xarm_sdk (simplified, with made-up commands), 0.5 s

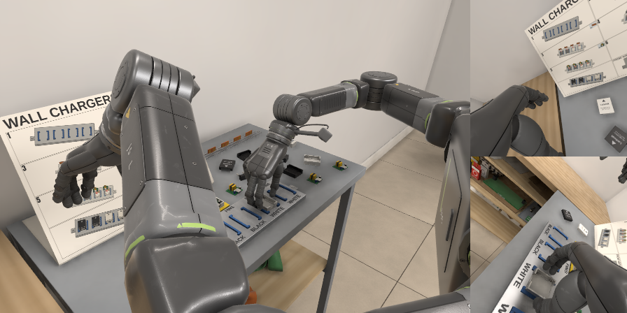R 444 -114 35, 1 0 -100, 28 96 0, 45, tips 15 14 125, 24 75 126, 7 75 126, -10 42 57, -22 41 51. L 568 239 209, 0 0 -100, -100 0 0, 96, tips 15 12 123, 21 -106 124, 4 -106 125, -13 -107 122, -28 -104 102. Base. Camera 232 551 525, 35 -80 -48, -91 -42 3
right.set_servo_cartesian([444.4, -113.9, 35.0, 179.7, 0.5, 164.0])
right.set_gripper_position(403)
right.move_thumb(15.4, 14.2, 124.8)
right.move_index(23.6, 74.7, 125.7)
right.move_middle(6.6, 74.6, 125.8)
right.move_ring(-9.9, 42.1, 56.6)
right.move_little(-21.7, 41.3, 51.3)
left.set_servo_cartesian([567.7, 238.6, 208.6, 179.8, 0.0, -90.0])
left.set_gripper_position(850)
left.move_thumb(15.1, 12.0, 123.1)
left.move_index(21.1, -105.7, 124.2)
left.move_middle(4.0, -106.2, 125.3)
left.move_ring(-12.5, -106.9, 121.5)
left.move_little(-28.1, -104.4, 102.2)
base.move(0.0, 0.0, 0.0)

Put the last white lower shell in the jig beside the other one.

right.set_servo_cartesian([428.5, -210.7, 70.7, 179.8, 0.0, 173.1])
right.set_gripper_position(594)
right.move_thumb(15.4, 5.2, 124.8)
right.move_index(23.6, 87.7, 125.7)
right.move_middle(6.6, 87.6, 125.8)
right.move_ring(-9.9, 40.1, 64.6)
right.move_little(-21.4, 39.5, 58.4)
left.set_servo_cartesian([567.3, 238.5, 208.9, 179.8, 0.0, -89.9])
